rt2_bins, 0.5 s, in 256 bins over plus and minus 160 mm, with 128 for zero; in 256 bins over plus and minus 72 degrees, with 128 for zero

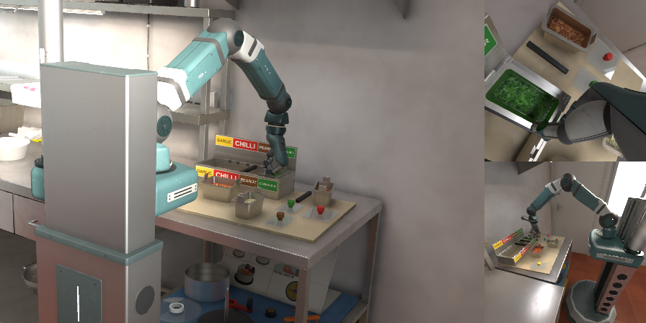R 636 -11 899, 0 60 -80, -16 -79 -59, 0, tips 48 26 123, 19 41 116, 5 40 64. Base. Camera -958 -843 1395, 84 48 -25, 51 -86 5

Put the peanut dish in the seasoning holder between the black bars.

0 128 128 128 128 128 128 255 136 144 121 128 131 129 128 128 128 128 128 128
